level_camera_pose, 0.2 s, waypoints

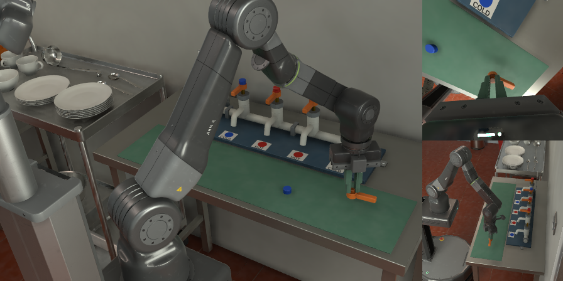R 274 830 1005, 0 100 0, 100 0 1, 10. Base. Camera 894, -5 55 83, 100 9 0
R569708501500600500600500501010 B500500500

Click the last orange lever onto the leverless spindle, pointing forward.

R571701512500600500595500470000
